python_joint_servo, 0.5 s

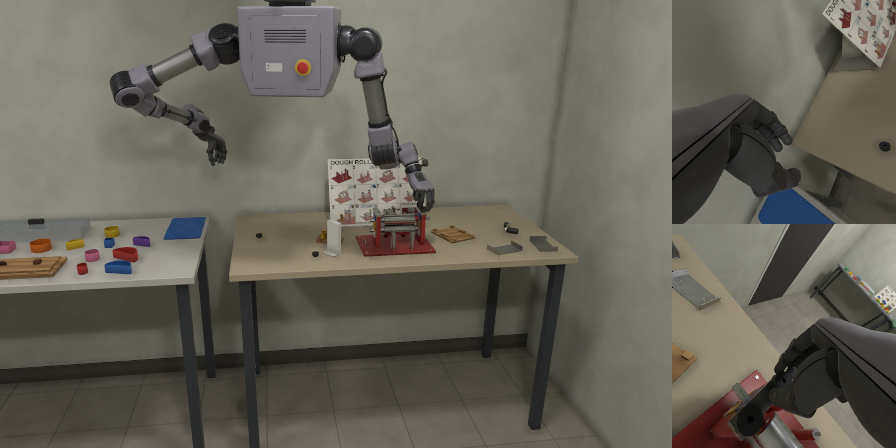R joints 1 11 76 -12 -107 141, 300 -438 163, 0 -1 -100, -81 -58 0, 18, tips 15 29 124, 22 62 125, 5 63 125, -12 43 56, -28 40 51. L joints -46 61 126 25 -32 26, 318 385 311, 1 0 -100, -94 34 -1, 31, tips 15 -24 124, 23 -70 125, 5 -70 125, -13 -70 121, -33 -71 109. Torso joints 762. Base. Camera -1744 -384 822, 93 13 -34, 14 -99 0
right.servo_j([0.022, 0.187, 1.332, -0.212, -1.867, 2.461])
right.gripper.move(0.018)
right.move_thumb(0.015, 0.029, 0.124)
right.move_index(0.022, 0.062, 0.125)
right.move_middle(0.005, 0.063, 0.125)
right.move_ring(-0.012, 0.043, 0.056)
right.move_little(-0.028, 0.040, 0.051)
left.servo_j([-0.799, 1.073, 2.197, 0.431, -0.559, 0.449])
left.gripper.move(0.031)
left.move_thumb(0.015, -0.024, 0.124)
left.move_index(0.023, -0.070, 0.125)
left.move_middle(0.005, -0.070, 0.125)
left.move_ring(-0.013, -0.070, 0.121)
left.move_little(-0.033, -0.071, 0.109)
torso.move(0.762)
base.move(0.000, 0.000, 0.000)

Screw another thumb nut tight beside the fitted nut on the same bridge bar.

right.servo_j([0.055, 0.201, 1.298, -0.147, -1.913, 2.556])
right.gripper.move(0.005)
right.move_thumb(0.015, 0.030, 0.124)
right.move_index(0.022, 0.061, 0.125)
right.move_middle(0.005, 0.062, 0.126)
right.move_little(-0.028, 0.040, 0.052)
left.servo_j([-0.799, 1.074, 2.198, 0.433, -0.559, 0.449])
left.move_index(0.022, -0.070, 0.125)
left.move_middle(0.005, -0.069, 0.125)
left.move_ring(-0.012, -0.070, 0.121)
